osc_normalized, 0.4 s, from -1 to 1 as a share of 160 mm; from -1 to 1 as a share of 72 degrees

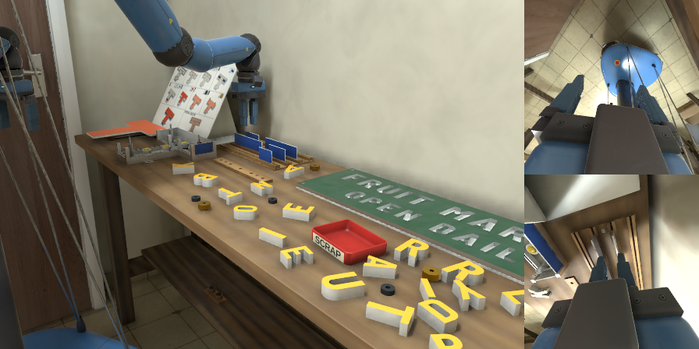R 624 -288 81, -1 1 -100, 82 -57 -1, 22. L 230 231 106, 0 0 -100, 10 -100 0, 94. Base. Camera -595 -892 360, 86 40 -32, 41 -91 -1

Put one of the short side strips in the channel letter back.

[0.037, -0.029, -0.081, -0.002, -0.002, 0.040, 0.53, 0.000, 0.000, 0.000, 0.000, 0.000, 0.000, -1.00, 0.000, 0.000, 0.000]
